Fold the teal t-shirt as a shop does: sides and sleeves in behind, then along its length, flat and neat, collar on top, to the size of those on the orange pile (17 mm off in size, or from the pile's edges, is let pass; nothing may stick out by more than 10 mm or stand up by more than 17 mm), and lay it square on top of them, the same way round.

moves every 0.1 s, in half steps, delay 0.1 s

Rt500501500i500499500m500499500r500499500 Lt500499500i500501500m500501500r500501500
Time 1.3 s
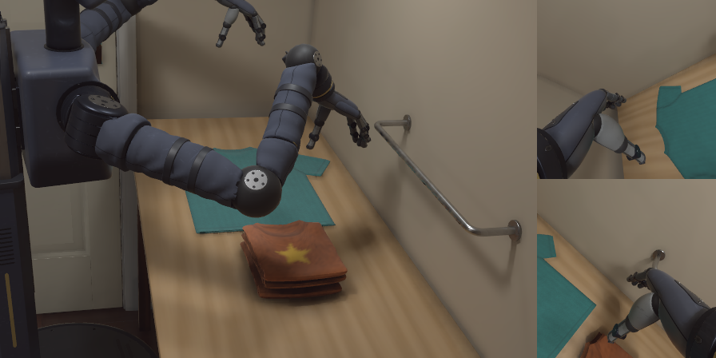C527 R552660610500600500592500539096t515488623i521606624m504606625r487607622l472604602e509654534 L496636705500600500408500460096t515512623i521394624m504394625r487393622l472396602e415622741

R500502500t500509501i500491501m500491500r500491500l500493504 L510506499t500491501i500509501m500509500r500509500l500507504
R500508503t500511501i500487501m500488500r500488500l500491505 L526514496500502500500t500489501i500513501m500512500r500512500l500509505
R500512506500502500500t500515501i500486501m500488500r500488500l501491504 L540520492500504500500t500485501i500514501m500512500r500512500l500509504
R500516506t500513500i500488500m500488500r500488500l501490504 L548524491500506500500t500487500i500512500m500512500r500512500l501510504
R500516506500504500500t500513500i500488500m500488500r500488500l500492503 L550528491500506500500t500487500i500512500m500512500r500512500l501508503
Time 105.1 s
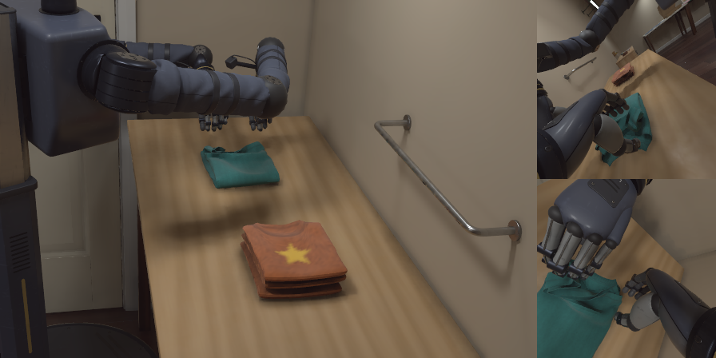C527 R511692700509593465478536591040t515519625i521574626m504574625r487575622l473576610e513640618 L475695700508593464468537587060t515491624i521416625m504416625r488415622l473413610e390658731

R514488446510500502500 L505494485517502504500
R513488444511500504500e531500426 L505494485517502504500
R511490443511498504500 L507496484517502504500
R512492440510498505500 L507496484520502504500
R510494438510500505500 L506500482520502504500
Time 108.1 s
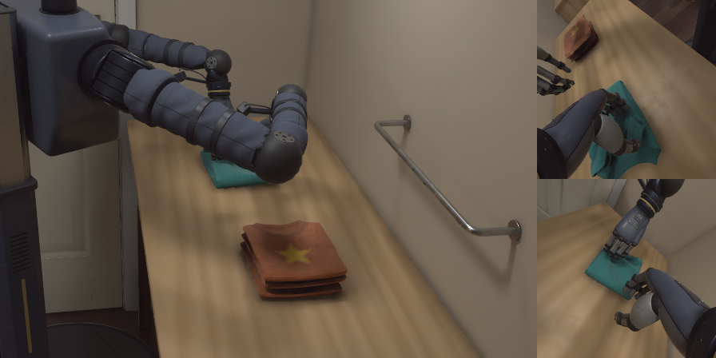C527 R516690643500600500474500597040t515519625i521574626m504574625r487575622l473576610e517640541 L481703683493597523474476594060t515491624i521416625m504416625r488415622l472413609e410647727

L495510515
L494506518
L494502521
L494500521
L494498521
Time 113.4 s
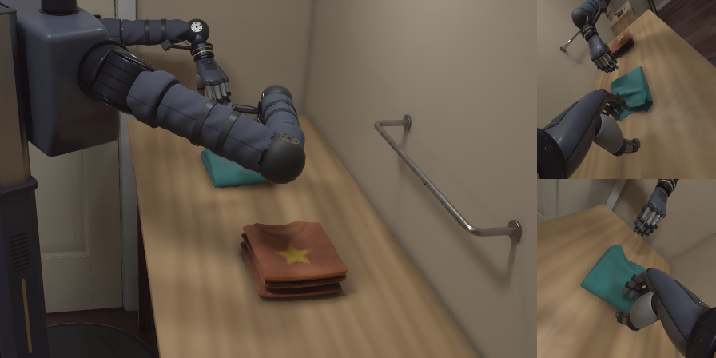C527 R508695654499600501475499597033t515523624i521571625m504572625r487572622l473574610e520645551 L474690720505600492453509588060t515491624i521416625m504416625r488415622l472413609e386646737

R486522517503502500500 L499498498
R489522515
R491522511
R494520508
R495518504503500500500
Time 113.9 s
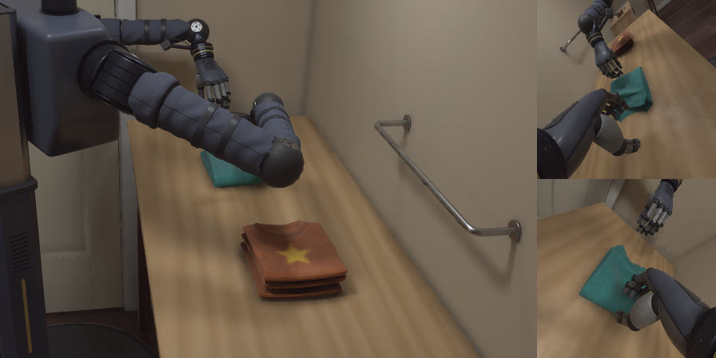C527 R504701659499600503476497597034t515523624i521571625m504571625r487572622l473574610e520649555 L474690720505600492453509588060t515491624i521416625m504416625r488415622l472413609e386646737

R498510501 L500500500
hold
hold
hold
R500502500
R500506500
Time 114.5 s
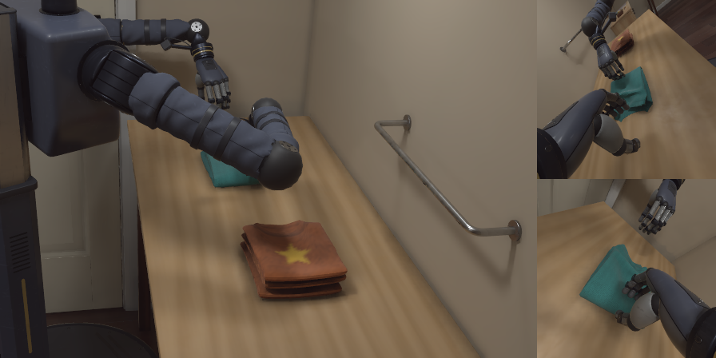C527 R504703659499600504476496597034t515523624i521571625m504571625r487572622l473574610e519651555 L474690720505600492453509588060t515491624i521416625m504416625r488415622l472413609e386646737

R499510498
R499510498
R500510500
R500512500
R500512500
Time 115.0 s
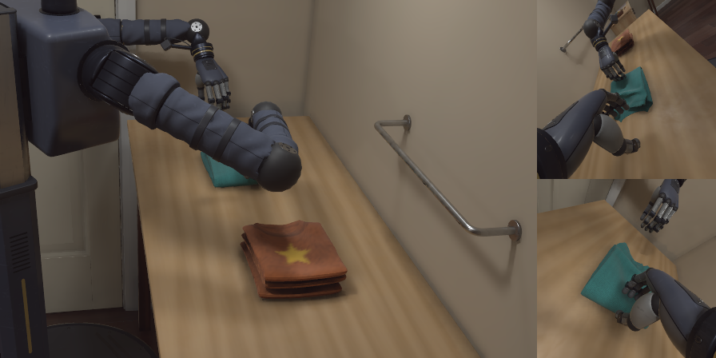C527 R504706659499600504476496597034t515523624i521571625m504571625r487572622l473574610e519652555 L474690720505600492453509588060t515491624i521416625m504416625r488415622l472413609e386646737

R498512501
R498512501
R497512500501500502500
R499510498
R500510500
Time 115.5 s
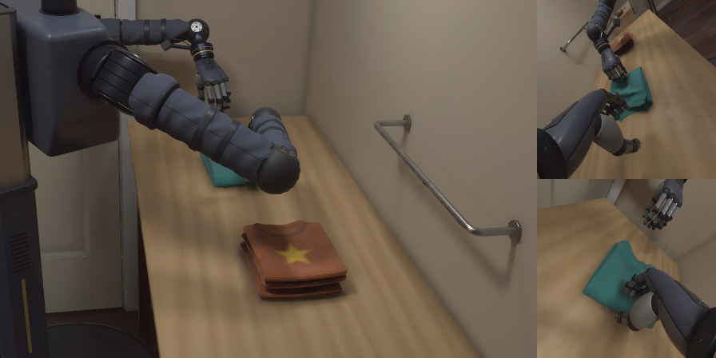C527 R503709659498600504476495597034t515523624i521571625m504571625r487572622l473574610e518653556 L474690720505600492453509588060t515491624i521416625m504416625r488415622l472413609e386646737

R500512500500498500500
R500512500
R500510500
hold
R499504498
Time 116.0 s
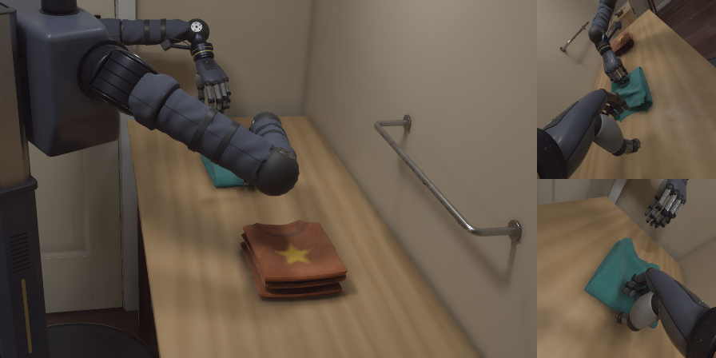C527 R504712659498600505476495597034t515523624i521571625m504571625r487572622l473574610e518654556 L474690720505600492453509588060t515491624i521416625m504416625r488415622l472413609e386646737

hold
hold
hold
R500504500
Ri500500501r501500500
hold
R499504498
R499506498
Ri501501500
Rm501501501
Rr499501500
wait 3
Rt500504500i500494499m499495500r500495500l500496500
R498506501i500494500
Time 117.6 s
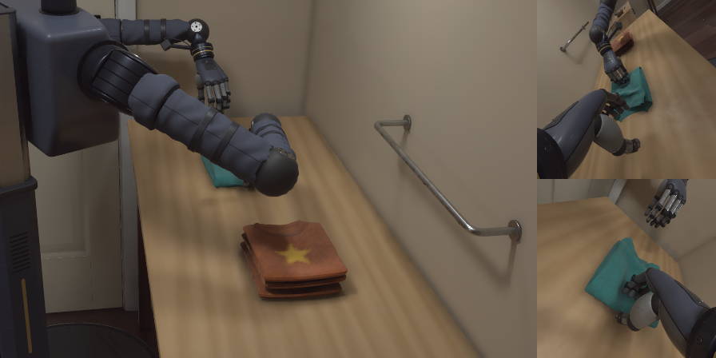C527 R504712659499600505476495597033t515523624i521571626m505571625r487572622l473574610e518654555 L474690720505600492453509588060t515491624i521416625m504416625r488415622l472413609e386646737

R498506504m500495500r500495500l500496500
R500506503t500503500i500495500m500495500r500495500l500495500
R498506501t500503501i500494500m500495500r500495500l500495500
R498506501i500494500m500495500r500495500l500494500
R498508501t499504500i500494500m500495500r500495500l500494500
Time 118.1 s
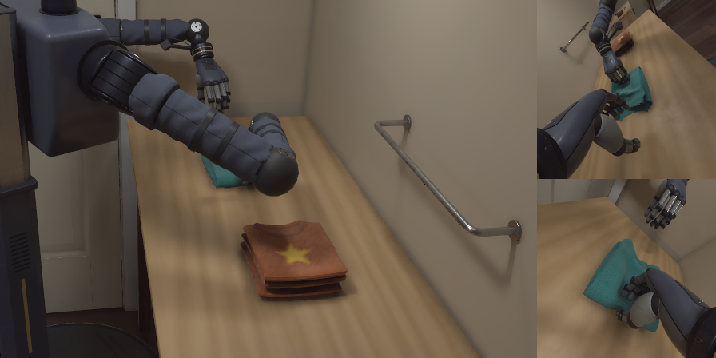C527 R503712661499600505476494597021t516527625i521563626m504563625r487564622l472566610e518655557 L474690720505600492453509588060t515491624i521416625m504416625r488415622l472413609e386646737

R500508503t499506500i500493500m500495500r500495500l500494500
Rt500507499i500493499m500495500r500495500l500494500
R500508500i500492499m500495500r500495500l500494500
R498508501t500506500i500492499m500495500r500495500l500494500
R498508501m500495500r500495500l500494499
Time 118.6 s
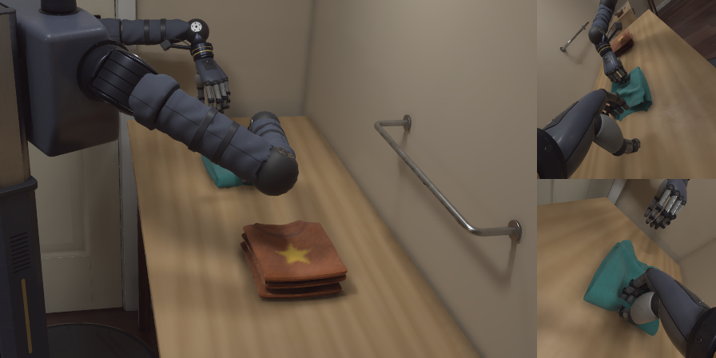C527 R503712662499600505476494597009t515533625i521555626m504556625r487557622l472557610e518655558 L474690720505600492453509588060t515491624i521416625m504416625r488415622l472413609e386646737

R500510500t500506500i500493499m500495500r500494500l500494499
R500510500t500509499i500494498m500494500r500494500l501495500
Rt501504499m500494500r500494500
R500508497t501508498i499496499m500496499r500495499
R502508496t503528490i498488495m501494496
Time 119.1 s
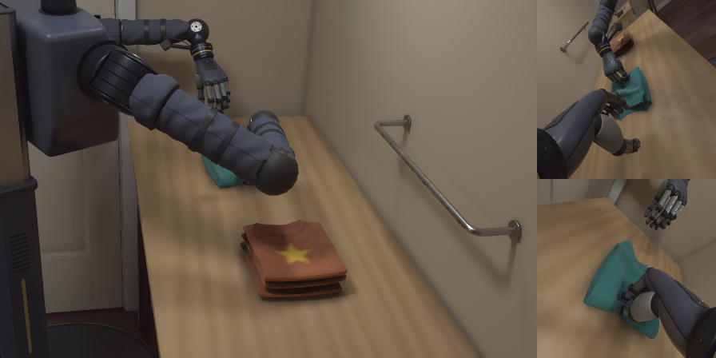C527 R502712663499600505475495597003t514532626i522548625m504550626r487550622l473549610e518655559 L474690720505600492453509588060t515491624i521416625m504416625r488415622l472413609e386646737

Rt506543480i497480490m501490494
Rt508550471i496474485m501487492
hold
hold
hold
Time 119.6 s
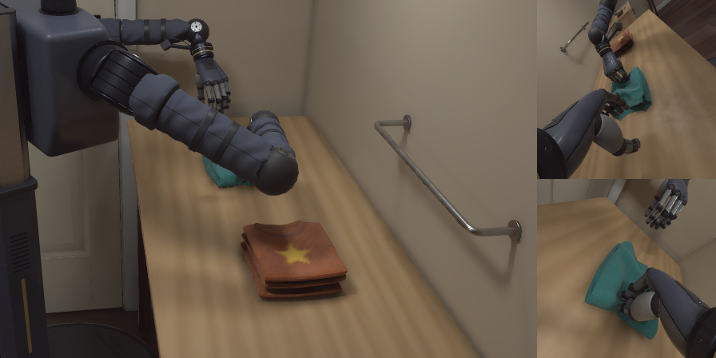C527 R503712662499600505476495597000t515537625i522550626m506550625r487547621l473549610e518655559 L474690720505600492453509588060t515491624i521416625m504416625r488415622l472413609e386646737

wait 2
R500496500497500500500
R500490500493500498500
R498486501490500498500
R498478504487500498500
R498472504486500496500
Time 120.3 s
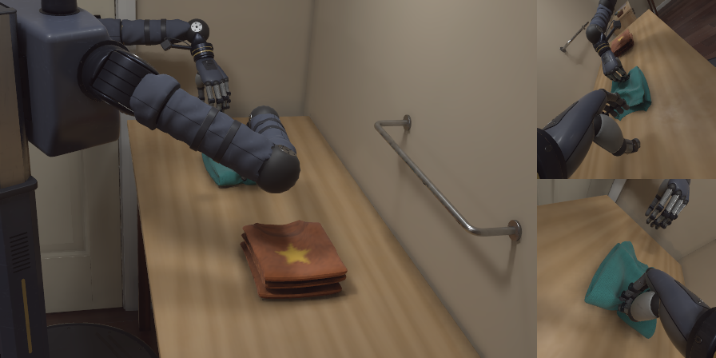C527 R503710662500600501476499597000t515537625i522550626m506550625r487547621l473549610e519655560 L474690720505600492453509588060t515491624i521416625m504416625r488415622l472413609e386646737

R498470507486500496500
R498468507486500496500
R497466508485500497500
R498466510483500496500
R496466511483500496500
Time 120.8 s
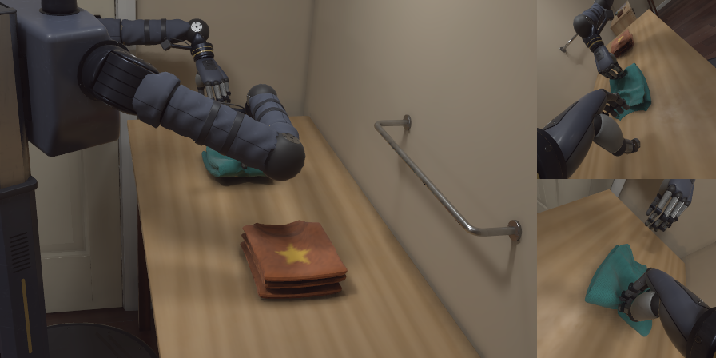C527 R502702663503599488476513596000t515537625i522550626m506550625r487547621l473549610e521651568 L474690720505600492453509588060t515491624i521416625m504416625r488415622l472413609e386646737

R498466513483500496500
R496468514483500496500
R495468515483500496500
R497468515483500496500
R497470515485500495500
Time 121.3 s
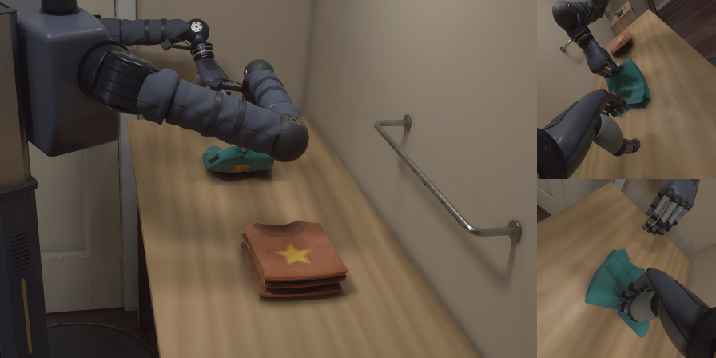C527 R501693666506596473477528593000t515537625i522550626m506550625r487547621l473549610e523646580 L474690720505600492453509588060t515491624i521416625m504416625r488415622l472413609e386646737

R496472514486500496500
R496474514487500498500
R496478514489500496500
R496480514489500496500
R496484511490498498500
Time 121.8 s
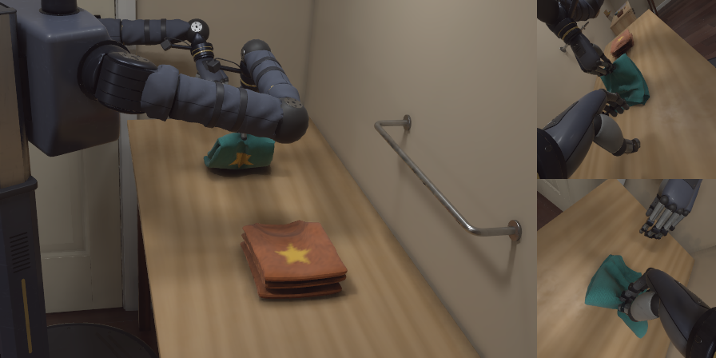C527 R501686670510592461478540589000t515537625i522550626m506550625r487547621l473549610e523641592 L474690720505600492453509588060t515491624i521416625m504416625r488415622l472413609e386646737

R498490507
hold
hold
hold
hold
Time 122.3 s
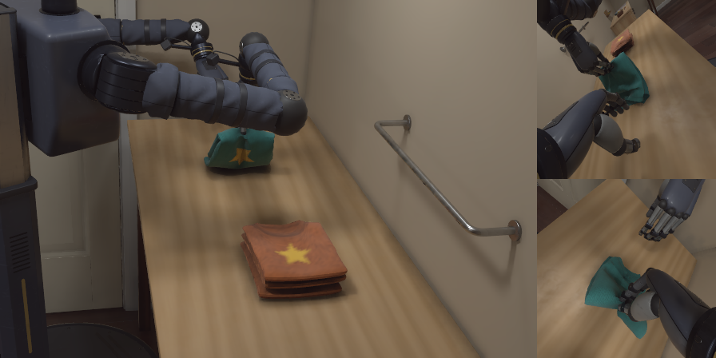C527 R500683671511590457477544587000t515537625i522550626m506550625r487547621l473549610e522640596 L474690720505600492453509588060t515491624i521416625m504416625r488415622l472413609e386646737

R500494503497502500500
R498488504493502498500
R497482508492502497500
R498480510490500498500
R498478510489500496500
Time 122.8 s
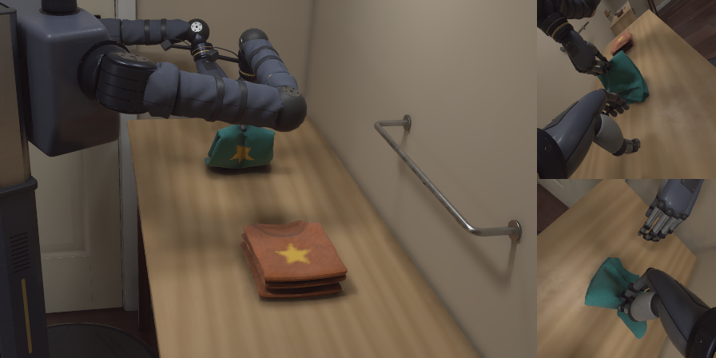C527 R500681672511588454479548585000t515537625i522550626m506550625r487547621l473549610e522638599 L474690720505600492453509588060t515491624i521416625m504416625r488415622l472413609e386646737

R498478510487502498500
R498476510486502496500
R498474510486502496500
R498472510486502496500
R498472507486502496500e491468529
